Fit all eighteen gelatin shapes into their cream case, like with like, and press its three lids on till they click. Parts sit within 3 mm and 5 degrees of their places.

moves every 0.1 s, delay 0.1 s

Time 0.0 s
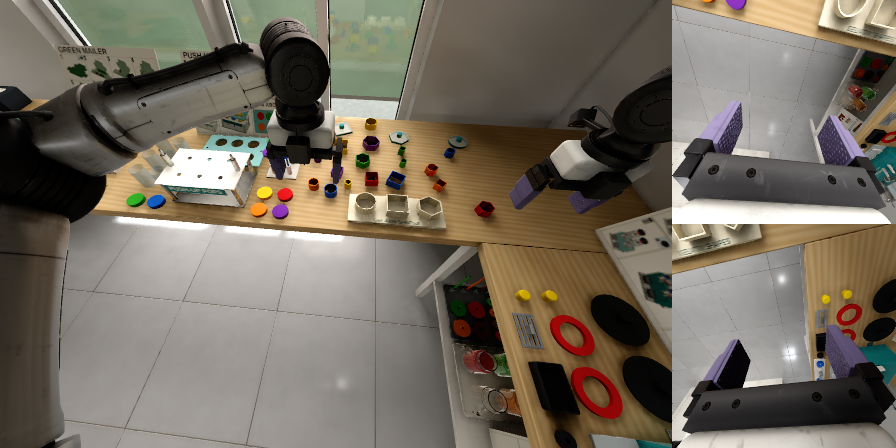C558 R594581311500600500600500490094e634547241 L487577326500600500599500490094e413545295

hold
B503500500
B510500500
B521500500
B532500500
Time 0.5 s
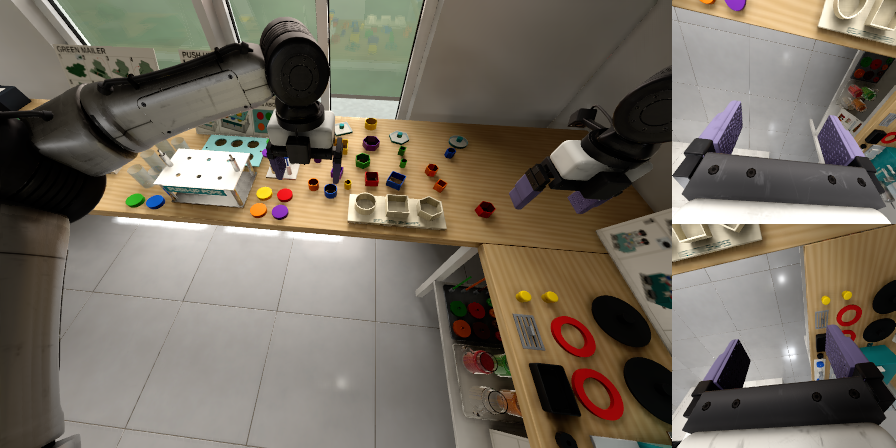C558 R594581311500600500600500490094e634547242 L487577326500600500599500490094e413544295

B542500500
B551500500
B558500499
B563500499
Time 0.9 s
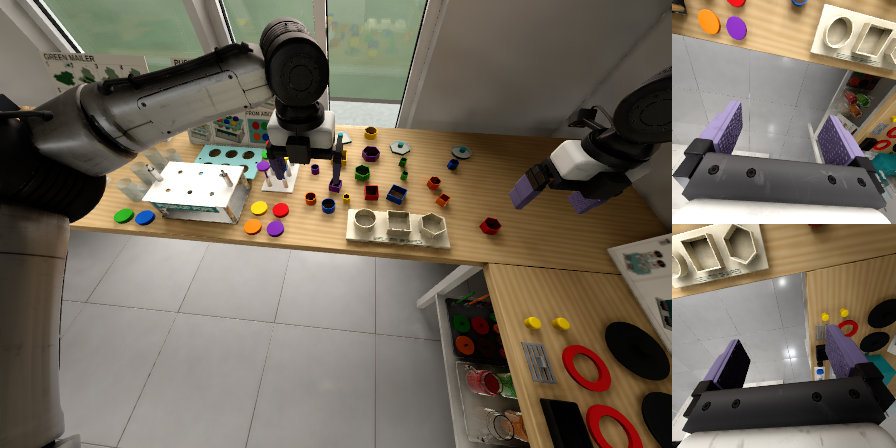C558 R594581311500600500600500490094e634547238 L487577326500600500599500490094e413545292

B567500500
B570500500
B571500500
B570500499
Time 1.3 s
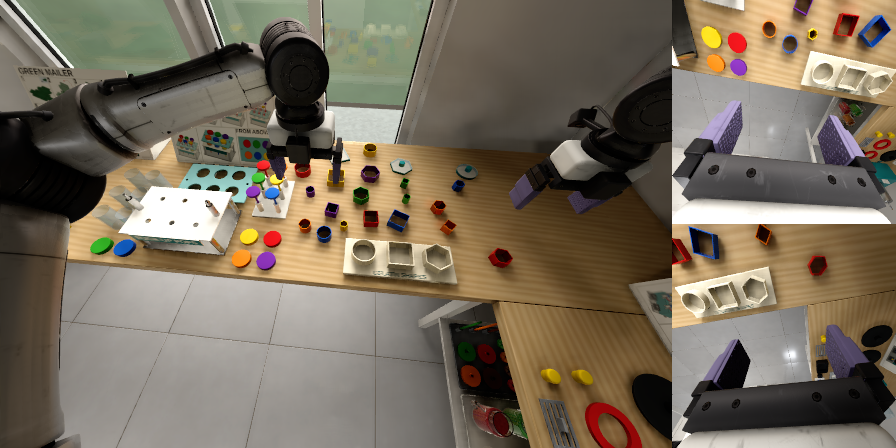C558 R594581311500600500600500490094e634547237 L487577326500600500599500490094e413545291

B567499500
B562500500
B556500500
B549500499
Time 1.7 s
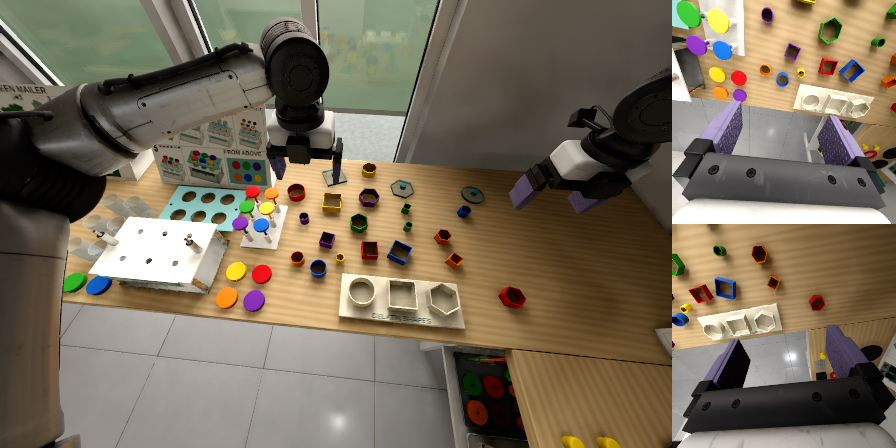C557 R595580311500600500600500490094e634547238 L487577326500600500599500490094e413545291

B540500500
B530500500
B520500500
hold
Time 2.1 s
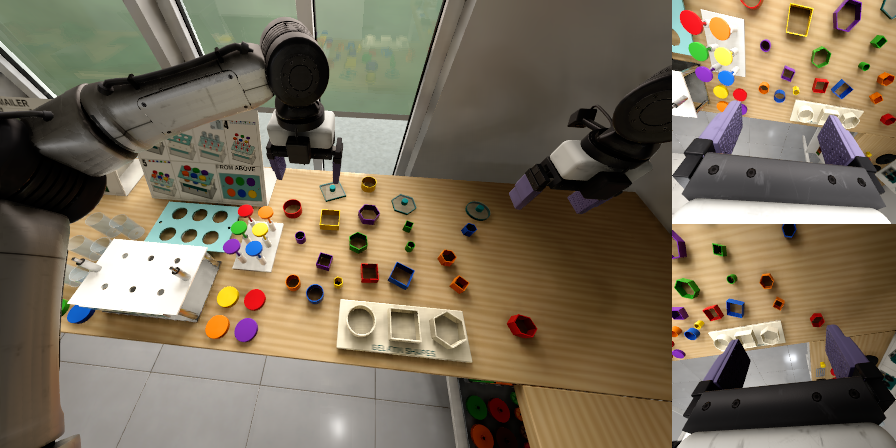C557 R594580311500600500600500490094e634548240 L487577326500600500599500490094e413545293

hold
hold
hold
hold
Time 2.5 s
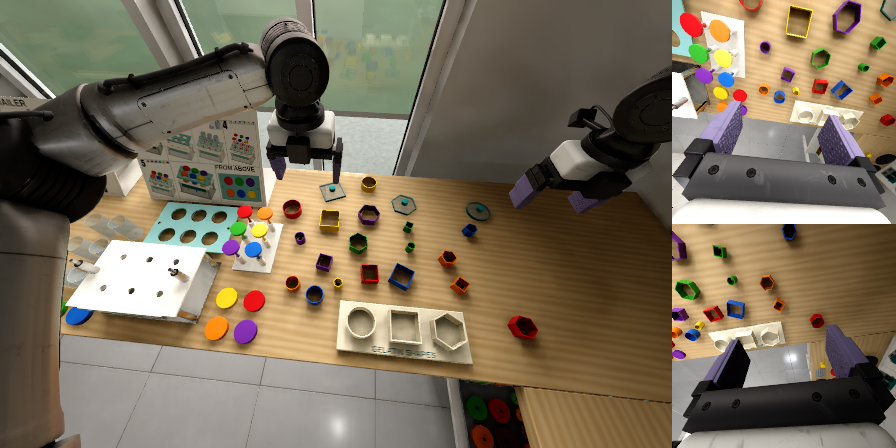C558 R594581311500600500600500490094e634547241 L487577326500600500599500490094e413545295

hold
hold
hold
R492500503500500500460 L495500507500499500460
